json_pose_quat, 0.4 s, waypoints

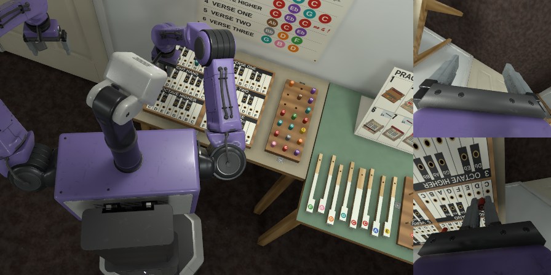R 543 -103 85, 0 0 -100, 41 91 -1, 15. L 521 271 254, 0 0 -100, 0 100 0, 94. Base. Camera -269 -92 1290, 40 -11 -91, -8 -99 8
{"right": {"position": [0.543, -0.103, 0.085], "rotation": [0.001, -0.208, -0.978, 0.002], "gripper": 0.015}, "left": {"position": [0.521, 0.271, 0.254], "rotation": [0.001, 0.000, 1.000, 0.000], "gripper": 0.094}, "base": [0.000, 0.000, 0.000]}

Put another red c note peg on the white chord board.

{"right": {"position": [0.547, -0.089, 0.062], "rotation": [-0.001, -0.208, -0.978, 0.000], "gripper": 0.008}}
